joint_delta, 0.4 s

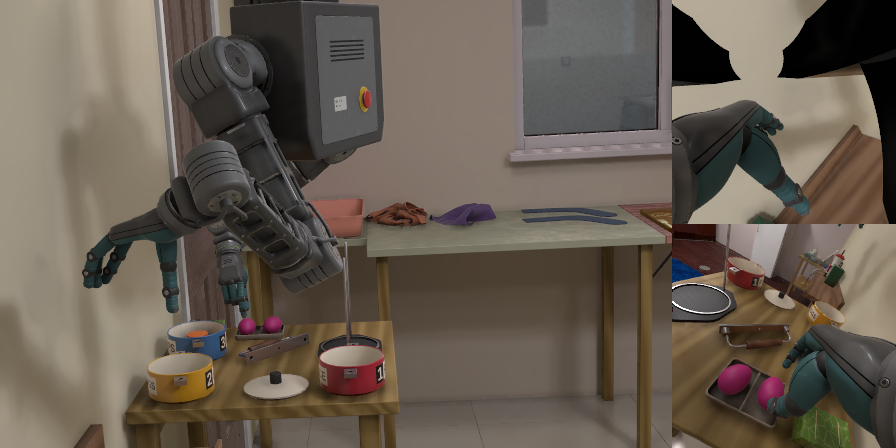R joints 35 51 -72 74 105 -71 -105, 355 -300 70, -17 -3 -98, -42 91 5, 32, tips 15 14 124, 15 79 126, 6 43 74, -10 40 66. L joints -25 -4 111 122 90 -113 -64, 2 541 362, 27 -1 -96, -96 0 -27, 96, tips 15 12 123, 21 -106 124, 4 -106 125, -12 -107 122. Torso joints 567. Base. Camera -773 1516 671, 42 -89 -19, -90 -42 -6

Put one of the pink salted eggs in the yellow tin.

R495488500480498508500509t500494500i500507500m500500500r500500500 L500500500500500500500500 B500500500
